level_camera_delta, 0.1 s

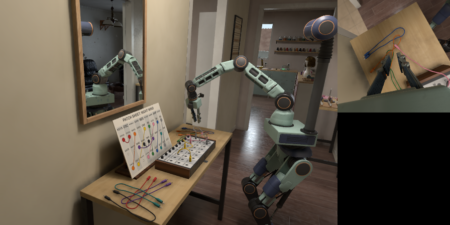R 225 522 1659, 25 92 31, 76 1 -65, 24. Base. Camera 1450, 1 28 96, 100 -3 0

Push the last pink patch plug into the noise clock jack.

R509507493504482497500 B500500500
